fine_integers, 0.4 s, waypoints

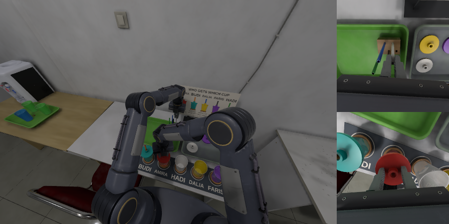R 341 135 125, 0 0 -100, 42 -91 0, 36. L 627 121 177, 0 0 -100, -9 -100 0, 6. Base. Camera 53 23 788, 69 19 -70, 27 -96 0
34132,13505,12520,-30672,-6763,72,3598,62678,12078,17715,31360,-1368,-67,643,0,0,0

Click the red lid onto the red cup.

36221,11369,16410,-30789,-6227,91,3898,62543,12282,31323,31365,-1367,-26,46,-5,1,-1
